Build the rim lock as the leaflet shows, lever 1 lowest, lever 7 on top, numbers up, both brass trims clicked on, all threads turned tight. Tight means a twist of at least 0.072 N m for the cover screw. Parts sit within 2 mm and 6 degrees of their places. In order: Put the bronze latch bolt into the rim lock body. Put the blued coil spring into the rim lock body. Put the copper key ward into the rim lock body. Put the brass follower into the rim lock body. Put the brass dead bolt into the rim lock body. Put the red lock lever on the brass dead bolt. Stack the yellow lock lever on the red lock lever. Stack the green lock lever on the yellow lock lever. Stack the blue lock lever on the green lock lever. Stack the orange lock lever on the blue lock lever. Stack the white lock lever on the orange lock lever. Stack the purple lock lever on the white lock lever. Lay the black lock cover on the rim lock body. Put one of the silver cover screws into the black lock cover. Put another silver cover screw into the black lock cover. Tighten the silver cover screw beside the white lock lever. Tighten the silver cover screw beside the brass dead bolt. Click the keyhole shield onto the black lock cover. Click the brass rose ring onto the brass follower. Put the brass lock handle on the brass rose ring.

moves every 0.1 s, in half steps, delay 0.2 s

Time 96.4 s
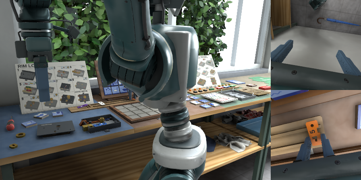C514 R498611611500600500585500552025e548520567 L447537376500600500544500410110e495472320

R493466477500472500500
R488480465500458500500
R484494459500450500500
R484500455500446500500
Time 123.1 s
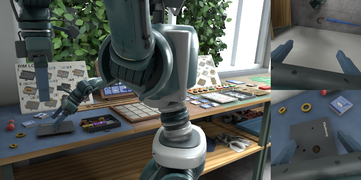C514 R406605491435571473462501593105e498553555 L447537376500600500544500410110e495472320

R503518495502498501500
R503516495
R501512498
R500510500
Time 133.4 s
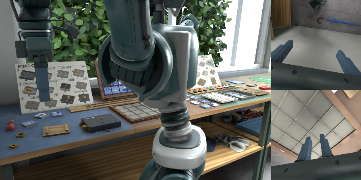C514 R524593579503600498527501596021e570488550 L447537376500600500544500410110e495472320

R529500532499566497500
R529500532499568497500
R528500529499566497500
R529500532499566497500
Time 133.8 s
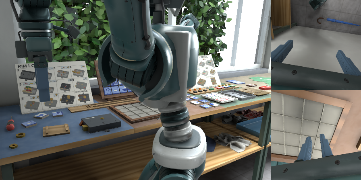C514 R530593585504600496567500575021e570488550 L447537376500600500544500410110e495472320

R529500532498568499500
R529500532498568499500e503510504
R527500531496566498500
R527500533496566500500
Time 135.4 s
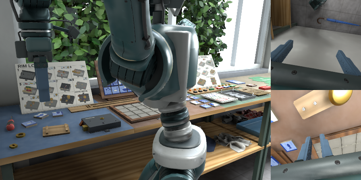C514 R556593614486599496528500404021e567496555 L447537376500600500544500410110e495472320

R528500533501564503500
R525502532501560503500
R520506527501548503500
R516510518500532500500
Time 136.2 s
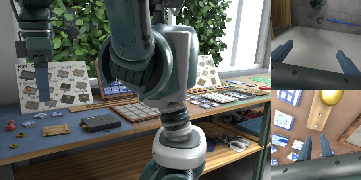C514 R564595625484598506464500407021e564500558 L447537376500600500544500410110e495472320

R501502498
R504512497500500500500
R504524495
R503532495500502500500
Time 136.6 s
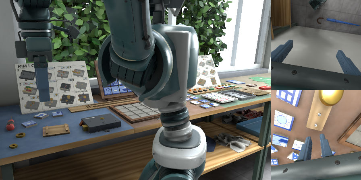C514 R564595624484599506464500407021e564501558 L447537376500600500544500410110e495472320

R501534498e503522504
R500532500
R500526500
R500516500
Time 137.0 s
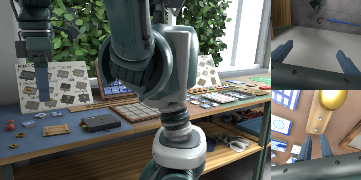C514 R565603623484598506463500407021e564505560 L448537376500600500544500410110e495472320

hold
R500500500
hold
hold
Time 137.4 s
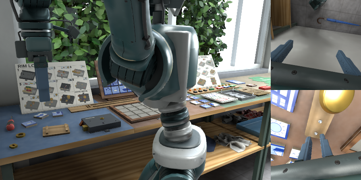C514 R565605623484599506463500407021e563506560 L447537376500600500544500410110e495472320

hold
R501510498
R502522496500498500500
R502522496
R501516498
R500514500
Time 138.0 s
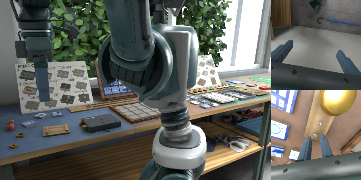C514 R565608623484599506464500407021e563508561 L447537376500600500544500410110e495472320

R500512500
R500508500
hold
hold
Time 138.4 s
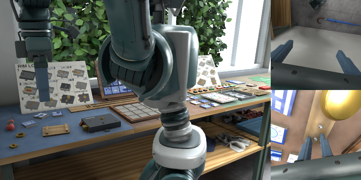C514 R565611623484599506464500407021e562510561 L447537376500600500544500410110e495472320

R500502500500500500479
hold
hold
hold
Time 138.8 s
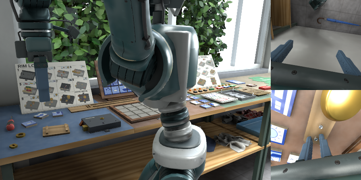C514 R565611623484599506464500407009e562510561 L447537376500600500544500410110e495472320

hold
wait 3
R500494500
R500486500
R500480500
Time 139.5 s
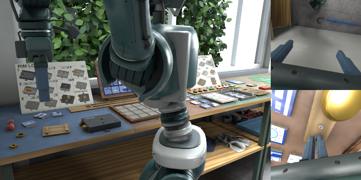C514 R565610623484599506464500407008e562510561 L447537376500600500544500410110e495472320

R500478500
R500472500
R501464498
R499456497
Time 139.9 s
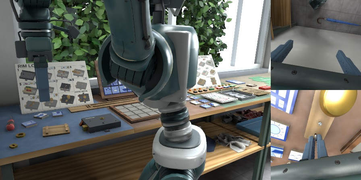C514 R565604623484599506464500407008e564506560 L447537376500600500544500410110e495472320

R496452494500496500500
R492454489500490500500
R483460479500484500500
R471468459499472502500
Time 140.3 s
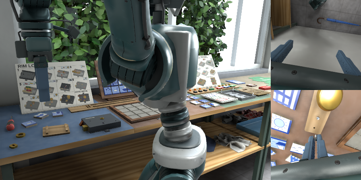C514 R564595621484599506467500406008e565498557 L447537376500600500544500410110e495472320

R458478440499458502500e519454469
R450488428500448500500e518460471
R444496422500444500500e512464475
R442500422500444500500e506470478
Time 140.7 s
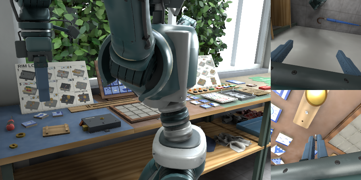C514 R554590608483599500501500400008e569488551 L448537376500600500544500410110e495472320

R445500421500444500500
R445500421499444502500
R446500423497444501500
R445502421498444499500
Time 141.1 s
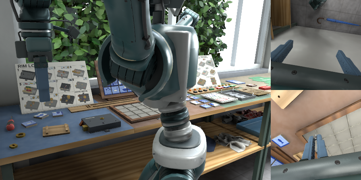C514 R543590593484598494538501407008e569482546 L447537376500600500544500410110e495472320

R446500422500444500500
R446500422500444500500e491486496
R447500424500446500500
R446500423500444500500
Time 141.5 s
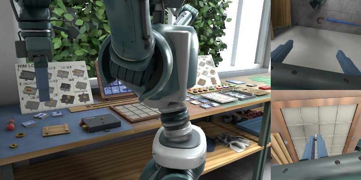C514 R531590575488599488573500432008e566477545 L447537376500600500544500410110e495472320

R446500423500444500500
R446502422498444499500
R447502424497446501500e472502518
R447500424499444502500e471508519
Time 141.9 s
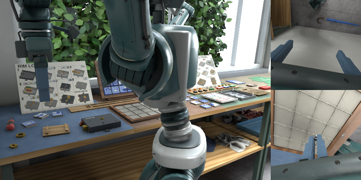C514 R518590559495599484595500469008e560475547 L447537376500600500544500410110e495472320

R446500423500444500500e467512524
R447500424500446500500
R447500426500446500500
R445500425500444500500
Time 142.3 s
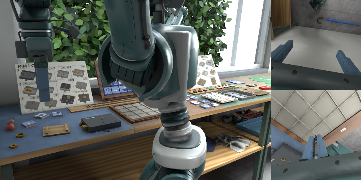C514 R505590540503599483599500516008e552477552 L447537376500600500544500410110e495472320

R447502426500444500500
R452502433497452501500
R457500442497458501500
R462500449499462502500e486652540
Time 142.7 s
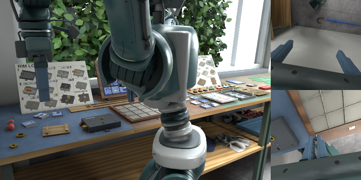C514 R495590526509598485587500550008e544492563 L447537376500600500544500410110e495472320

R470500461500470500500e504694524 Le498498499
R479500475500480500500e504694497
R481500475502482501500e487668481
R483502474500480500500e473626474
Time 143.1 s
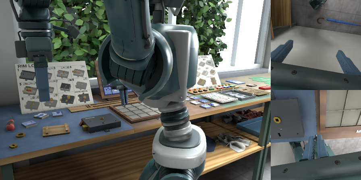C514 R488590517512598487572500569008e543529568 L448537376500600500544500410110e495472320

R480502473500478500500e458590476
R478508467501476498500e445566481
R472518460501472498500e434548484
R474528466500474500500e446528488
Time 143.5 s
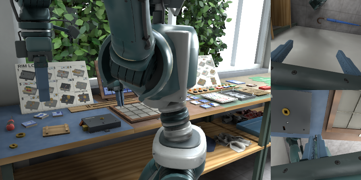C514 R484591512514598489561500579008e534551563 L447537376500600500544500410110e495472320

R484534477500484500500e469510494
R493534488500492500500e488498501
R496532494499496502500e497496501
R498522499
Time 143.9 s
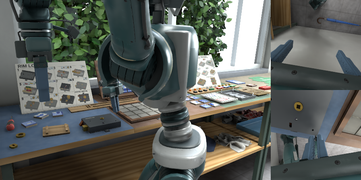C514 R480598506516598492549499587008e525555561 L447537376500600500544500410110e495472320

R500510500
hold
hold
R500500500
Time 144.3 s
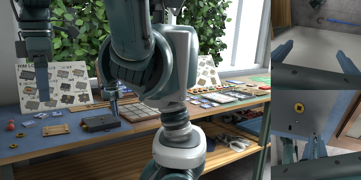C514 R479601506515599492548500587008e526555561 L447537376500600500544500410110e495472320

R499504497497500501500
R498510495495500502500
R500512496495500502500
R501510498
hold
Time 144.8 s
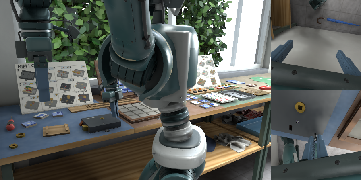C514 R479603505514598489548503587008e527555561 L447537376500600500544500410110e495472320

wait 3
R498502499
R497504501500502500500
R500506500
R500508500
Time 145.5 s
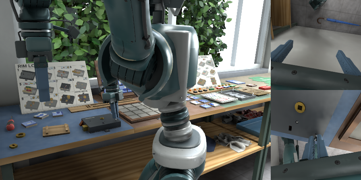C514 R479603505514598489549503587008e527555561 L447537376500600500544500410110e495472320

R500508500
hold
hold
hold
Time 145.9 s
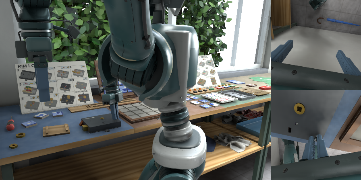C514 R479605505514598488549503587008e528555561 L447537376500600500544500410110e495472320

R500502500
R500506500
R500508500
R500508500
hold
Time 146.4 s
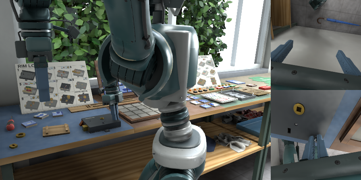C514 R479606505514598488549503587008e528555561 L447537376500600500544500410110e495472320

hold
hold
R498500499500500500510
R500500500500500500506
R500500500
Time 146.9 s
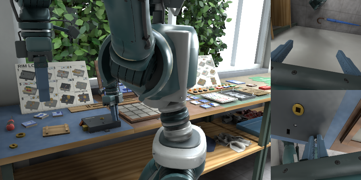C514 R479607505514598489549503587008e528556561 L447537376500600500544500410110e495472320

hold
hold
hold
R500494500 L500496500
R500482500e502480501 L500482500e500482500
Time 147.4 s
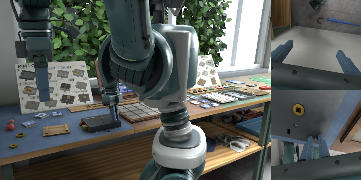C514 R479606505514598489549503587014e528556561 L447537376500600500544500410110e495472320

R500466500e502462501 L500466500e500464500
R500458500e502454501 L500458500e500456500
R500462500e502460501 L500462500e500460500
R500474500e502472501 L500474500e500470500
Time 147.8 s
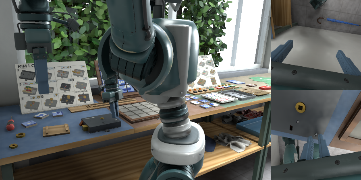C514 R479599505514598489549503587014e528549561 L447529376500600500544500410110e495466320

L500490500
R500498500 L500498500
hold
hold
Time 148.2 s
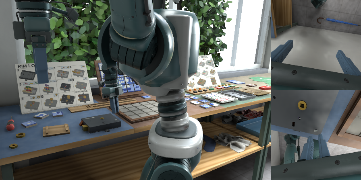C514 R479597505514598489549503587014e528546561 L447527376500600500544500410110e495462320

hold
R506484507500496500500
R517470521500492500507
R538476547501484503500
R557490571501474503500
